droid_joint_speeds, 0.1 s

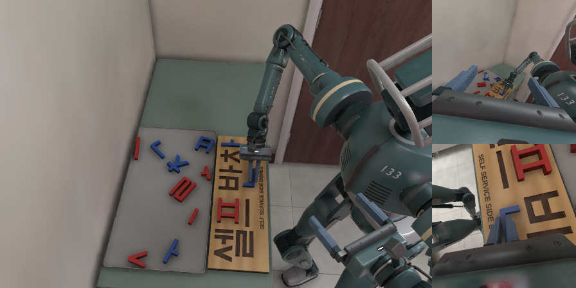R joints 35 99 -82 131 -87 20 -46, 270 -286 834, 28 52 -81, 88 -47 0, 11. L joints 50 37 0 122 -61 75 -13, 346 124 1291, 5 -100 -7, -100 -5 0, 110. Torso joints 399. Base. Camera 744 367 1946, -29 -58 -76, -91 42 2

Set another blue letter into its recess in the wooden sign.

[-0.01, 0.00, 0.01, 0.02, -0.10, 0.01, 0.11, 0.77, 0.00, 0.00, 0.00, 0.00, 0.00, 0.00, 0.00, 0.00, -0.001, 0.000, 0.000, 0.00]
